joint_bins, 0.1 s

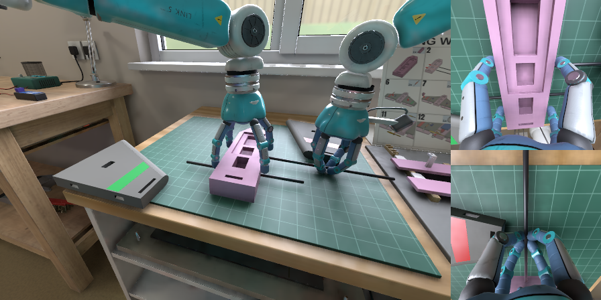R joints 97 43 -114 87 -72 52 114, 510 -187 20, 2 4 -100, -50 87 2, 8, tips 0 -11 123, 11 0 123, 0 11 123, -10 0 123. L joints 89 13 -85 55 -83 74 -1, 518 -18 40, -3 -8 -100, 50 -86 5, 117, tips 0 64 124, 65 0 124, 0 -66 124, -66 0 124. Torso joints 410. Base. Head 3 28. Camera 169 5 231, 88 4 -46, 5 -100 0

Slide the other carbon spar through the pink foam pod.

128 127 128 127 129 130 128 0 128 128 128 128 128 128 128 128 128 128 128 128 128 128 128 128 128 128 128 234 128 128 128 128 128 128 128 128 128 128 128 128 128 128 128 128 128 128
